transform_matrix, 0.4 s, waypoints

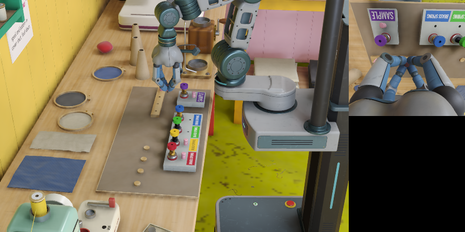R 443 49 113, 1 0 -100, 76 65 1, 6, tips 0 -13 156, 13 0 157, 0 13 157, -13 0 157. Base. Camera 366 1797 1096, 3 -84 -54, -100 -2 -1
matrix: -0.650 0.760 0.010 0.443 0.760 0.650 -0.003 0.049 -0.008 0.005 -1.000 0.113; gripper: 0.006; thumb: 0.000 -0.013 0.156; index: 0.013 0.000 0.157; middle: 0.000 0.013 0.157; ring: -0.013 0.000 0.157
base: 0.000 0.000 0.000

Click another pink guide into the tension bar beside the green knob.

matrix: -0.644 0.765 0.004 0.380 0.765 0.644 0.003 0.195 0.000 0.005 -1.000 0.116; gripper: 0.000; thumb: 0.000 0.013 0.139; index: -0.026 0.000 0.126; middle: 0.000 -0.027 0.125; ring: 0.026 0.000 0.126
